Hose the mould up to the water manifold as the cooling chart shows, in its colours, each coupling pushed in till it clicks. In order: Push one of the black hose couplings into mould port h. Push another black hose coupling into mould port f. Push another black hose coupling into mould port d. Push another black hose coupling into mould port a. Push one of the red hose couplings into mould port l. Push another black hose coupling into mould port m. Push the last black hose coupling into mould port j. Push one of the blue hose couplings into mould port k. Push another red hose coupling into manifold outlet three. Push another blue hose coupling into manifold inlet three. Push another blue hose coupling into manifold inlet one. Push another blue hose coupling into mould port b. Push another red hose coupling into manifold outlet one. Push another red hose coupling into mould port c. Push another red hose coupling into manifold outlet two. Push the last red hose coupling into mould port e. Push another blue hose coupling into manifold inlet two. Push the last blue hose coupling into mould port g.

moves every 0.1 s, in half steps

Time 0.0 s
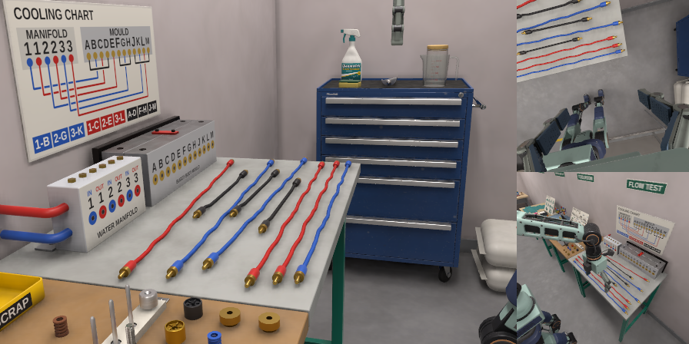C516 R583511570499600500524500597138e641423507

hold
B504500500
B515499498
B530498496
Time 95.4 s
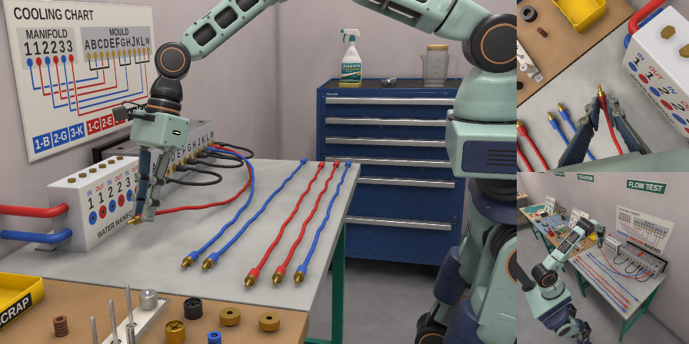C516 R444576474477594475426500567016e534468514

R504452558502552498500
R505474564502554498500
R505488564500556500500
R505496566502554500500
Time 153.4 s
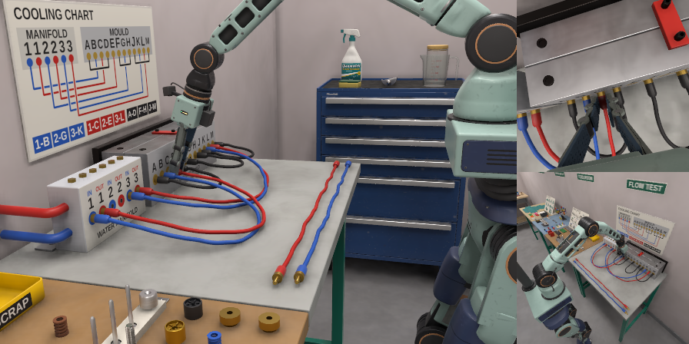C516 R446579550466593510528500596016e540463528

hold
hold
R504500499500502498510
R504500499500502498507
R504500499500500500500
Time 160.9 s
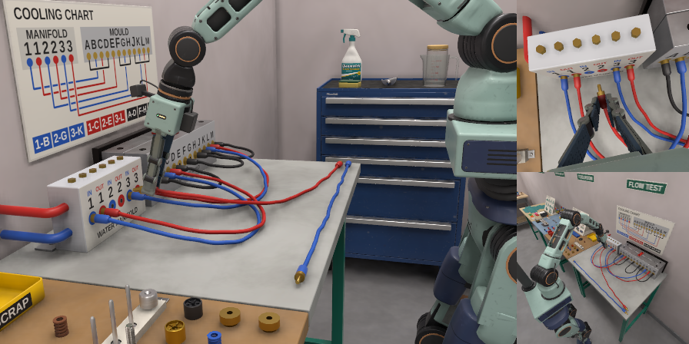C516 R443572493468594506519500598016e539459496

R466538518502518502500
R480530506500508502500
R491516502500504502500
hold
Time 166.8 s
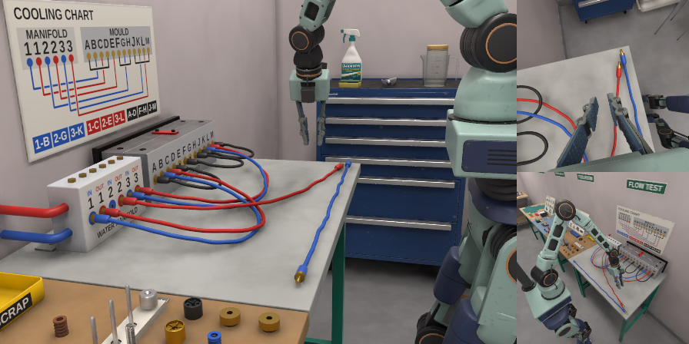C516 R535571585508594533597500474024e558439513

R583526572502534498500
R569524561502530498500
R554520546500522500500
R538514532500516500500
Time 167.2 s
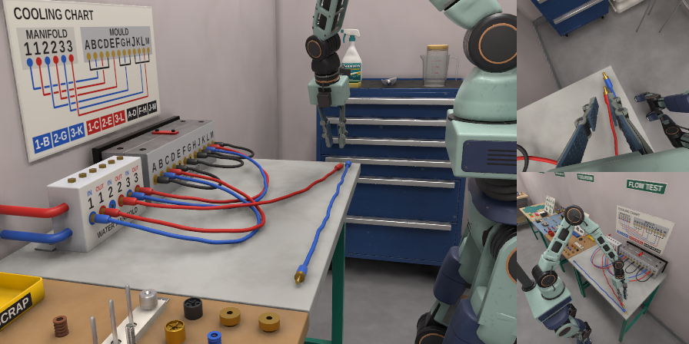C516 R551576598516594530588500453024e556443524

R523508519502510498500
hold
hold
R500498500
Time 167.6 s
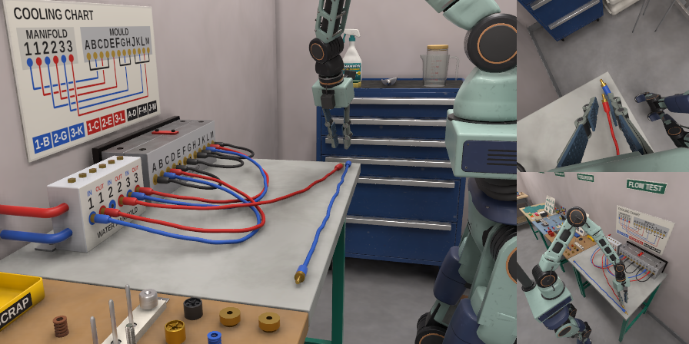C516 R554577601518594530586500449024e555444526

hold
hold
R497508495
R493518493
R490528488
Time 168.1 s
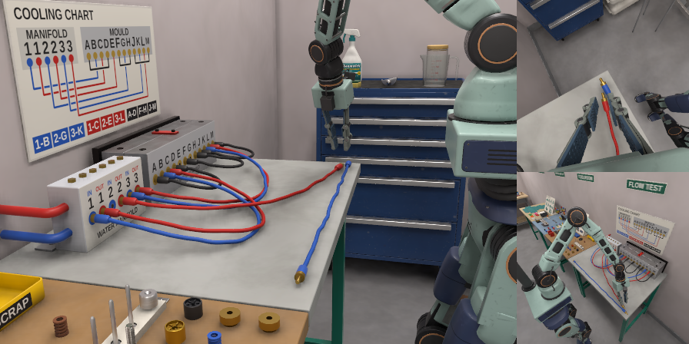C516 R553579600518594530586500449024e554445526

R489536483
R491538484
R494536489
R497530495500500502500
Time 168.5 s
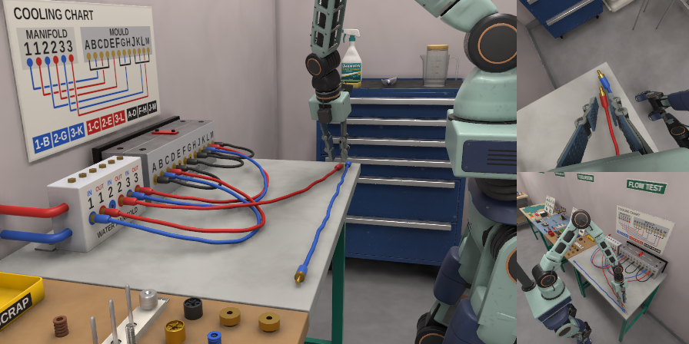C516 R552586597518594530586500449024e549450526

R498522500
R493512503
R489504506
R486500507
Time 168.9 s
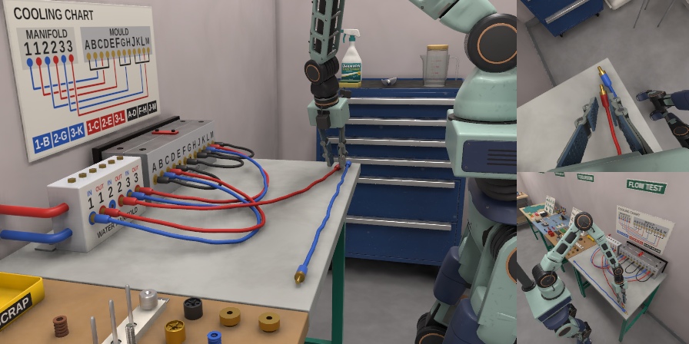C516 R550590598517594530586500449024e548453528

R489500506
R493506505
R498512502
R500516500
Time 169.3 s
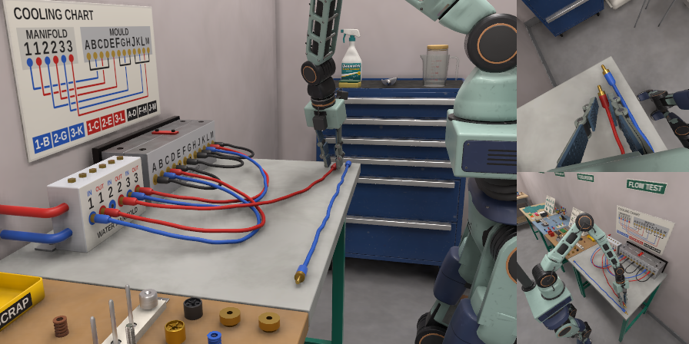C516 R548591599517594530586500449024e547454529

R500514500
R500508500
hold
hold
R500504500
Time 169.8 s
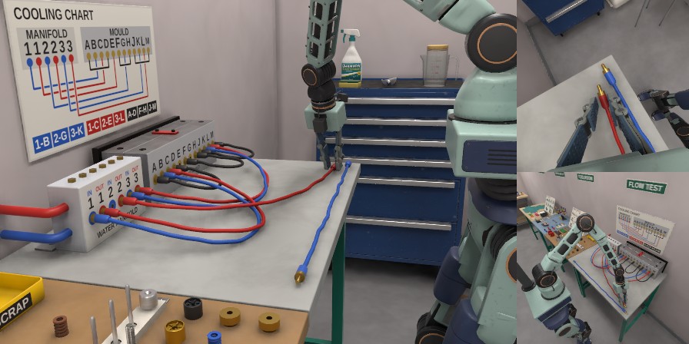C516 R548592599517594530586501449024e546455529

R500502500498500500490
R500502500498500500490
R502502498500500498479
hold
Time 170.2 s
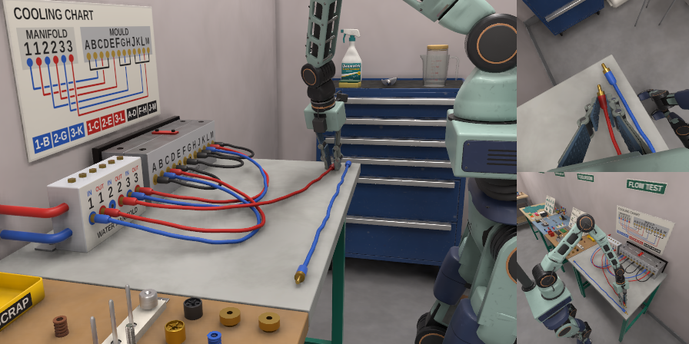C516 R548592599517594530586500449016e546455529

hold
hold
R500498500
R500486500500498500500
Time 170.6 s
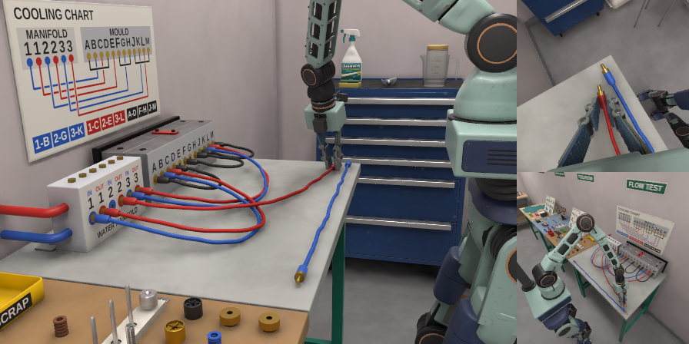C516 R548592599518594530586500450016e546455529

R498470502500492500500
R498450500500486500500
R490434498500482500500
R470428488498470500500
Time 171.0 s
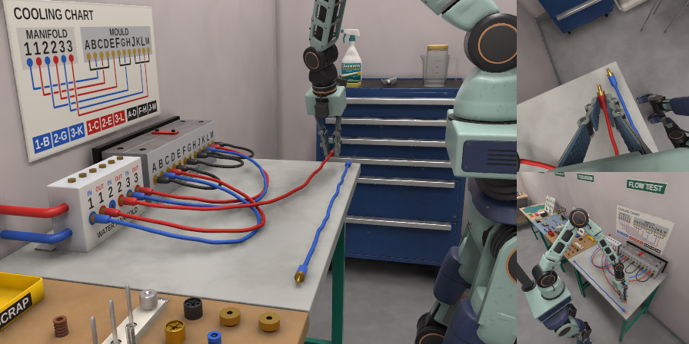C516 R547580598513594532592500461016e552447525

R443432478498458500500
R420452469500452500500
R407472465500450498500
R402482462500448498500
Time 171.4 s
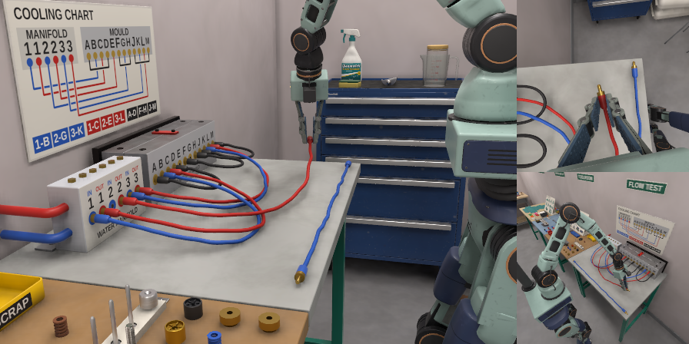C516 R529570591502594534600499497016e559439519

R400486459498448502500
R402494460498448502500
R404500462500448502500
R402504462500448502500
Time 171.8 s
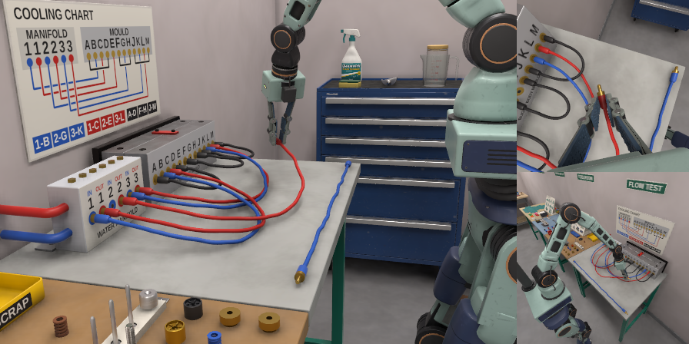C516 R507569582488594532593499537016e559439518

R402502460498448502500
R402502460498448502500
R404504460498448502500
R402504460500448502500
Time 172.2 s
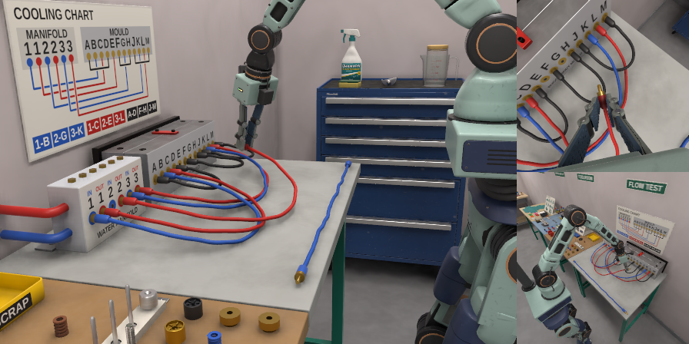C516 R485570573477594524571499570016e556443524

R402502460500450502500
R406504462498450502500
R413512468498452502500
R427526479500460502500
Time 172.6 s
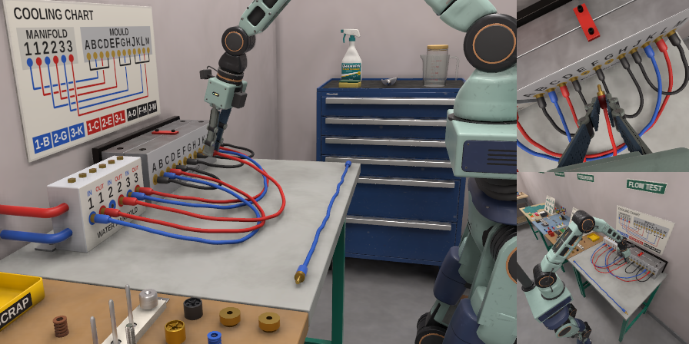C516 R465571565470594514541500591016e552450532

R443538490500470502500
R462538498500480502500
R479530504500490502500
R491516502500496502500
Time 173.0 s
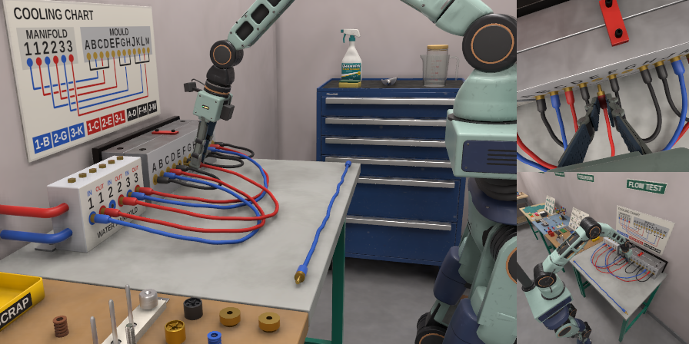C516 R457578565468594510529500596016e547460538

hold
hold
hold
hold
R496500501
